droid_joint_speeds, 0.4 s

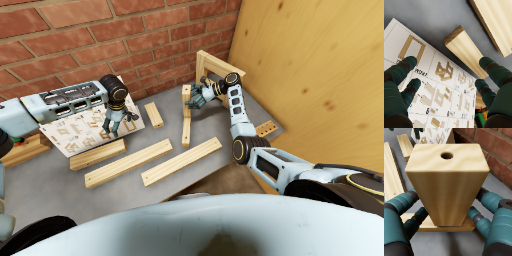R joints 35 -6 11 63 50 -91 7, 588 -58 945, 15 86 -49, 99 -17 1, 56, tips 18 -37 130, 19 36 131, -19 36 131, -19 -37 131. L joints 83 44 -102 91 73 -91 25, 492 283 924, -4 35 -94, -90 39 18, 84, tips 18 50 131, 19 -50 131, -19 -50 131, -19 50 131. Torso joints 765. Base. Camera 122 -8 1449, 51 -7 -86, -13 -99 0

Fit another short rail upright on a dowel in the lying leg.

[0.00, 0.01, 0.00, -0.11, 0.01, 0.06, -0.09, 0.63, 0.000, 0.000, 0.000, 0.000, 0.000, 0.000, 0.000, 0.000, 0.000, 0.000, 0.000, 0.000, 0.00, 0.00, 0.00, 0.00, 0.00, 0.00, 0.00, 0.25, 0.000, 0.000, 0.000, 0.000, 0.000, 0.000, 0.000, 0.000, 0.000, 0.000, 0.000, 0.000, 0.000, 0.000, 0.000, 0.000]
